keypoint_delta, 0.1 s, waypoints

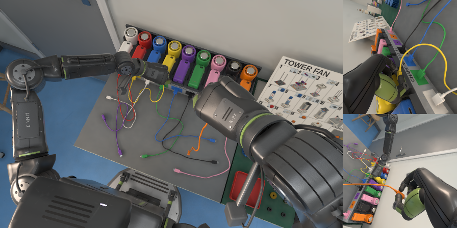R 97 405 151, 28 85 45, -84 -2 54, 0, tips 20 36 107, 18 58 108, 7 45 63, -10 43 56, -22 42 51. L -33 858 454, 21 85 49, -91 -2 42, 0, tips 26 -44 101, 18 -61 110, 7 -45 62, -10 -43 56, -22 -42 51. Base. Camera 951, 1 95 32, 100 -1 0

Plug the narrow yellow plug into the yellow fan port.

R500500501504500497496500502t499511495i503488492m500499500r500500500l501499501 L500500502500499500500499500t497485492i507527480m500500501r500500500l500500500 B500500500
